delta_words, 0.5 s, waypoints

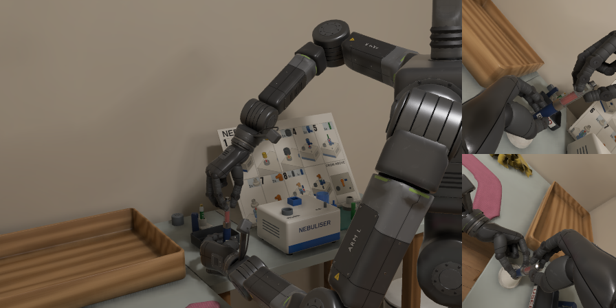R -31 441 1262, 0 100 2, -90 1 -43, 7, tips 16 33 124, 24 54 125, 7 56 126, -9 40 58, -21 40 53. L -38 530 1257, 23 10 97, 97 0 -23, 13, tips 15 -31 124, 23 -59 125, 7 -60 125, -10 -43 56, -22 -42 51. Base. Camera 600, -1 25 97, 100 5 0

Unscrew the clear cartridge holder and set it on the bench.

R left 2 up 1 away 1 ccw 30 close 7t498509497i498496499m499494497r499503498l500501498 L left 1 down 1 tipaway 0 close 13t499477491i499512496m498510496r500500500l501500501 B500500500
